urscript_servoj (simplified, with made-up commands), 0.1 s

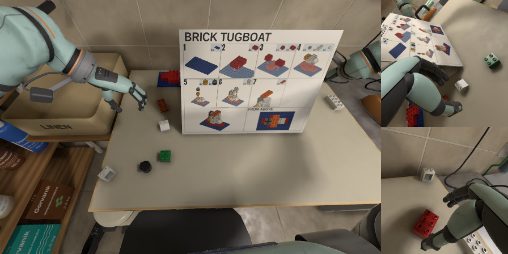R joints 77 96 -86 88 -130 55 -98, 549 -574 954, 29 15 -95, 45 -89 0, 73, tips 12 -3 105, 18 82 105, 3 82 105. L joints 66 63 -34 120 129 -91 10, 409 119 1039, 0 0 -100, -9 100 0, 42, tips 12 -12 104, 18 -66 105, 3 -67 105. Torso joints 225. Base. Camera 145 -9 1335, 54 -7 -84, -11 -99 1
right: servoj([1.3394, 1.6826, -1.4925, 1.5300, -2.2643, 0.9594, -1.7101])
right: rq_move(24)
right: set_thumb([0.012, -0.003, 0.105])
right: set_index([0.018, 0.082, 0.105])
right: set_middle([0.003, 0.082, 0.105])
left: servoj([1.1497, 1.0965, -0.6003, 2.0928, 2.2574, -1.5837, 0.1817])
left: rq_move(122)
left: set_thumb([0.012, -0.012, 0.104])
left: set_index([0.018, -0.066, 0.105])
left: set_middle([0.003, -0.067, 0.105])
set_torso([0.225])
set_base([0.000, 0.000, 0.0000])

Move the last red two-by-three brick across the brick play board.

right: servoj([1.3293, 1.6690, -1.4940, 1.5177, -2.2682, 0.9477, -1.6983])
right: rq_move(28)
right: set_thumb([0.012, -0.002, 0.105])
right: set_index([0.018, 0.080, 0.105])
right: set_middle([0.003, 0.081, 0.105])
left: rq_move(121)
left: set_middle([0.003, -0.066, 0.105])
